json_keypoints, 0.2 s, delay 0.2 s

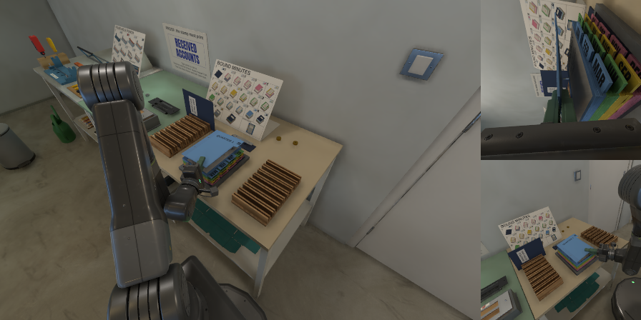R 402 -352 884, 59 -81 -6, -12 -1 -99, 2. Base. Head -44 45. Camera -110 -58 1463, 50 -49 -71, -70 -72 0
{"arm": {"points": [331.6, -255.1, 890.6, 403.4, -351.8, 894.7, 400.8, -352.1, 872.7]}, "base": [0.0, 0.0, 0.000], "head": [-0.773, 0.787]}

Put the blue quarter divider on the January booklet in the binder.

{"arm": {"points": [331.8, -255.2, 881.0, 403.5, -351.9, 884.3, 401.2, -352.2, 864.1]}}
